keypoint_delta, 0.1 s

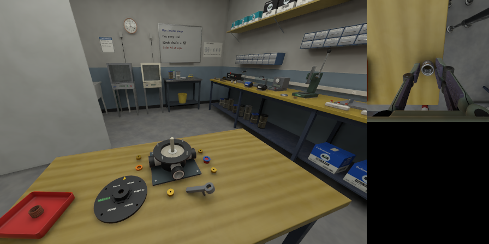R -390 440 48, 0 100 0, 29 0 -96, 35. Base. Camera 468, 0 43 90, 100 0 0

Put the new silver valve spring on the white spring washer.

R500500500504500486496500514 B500500500
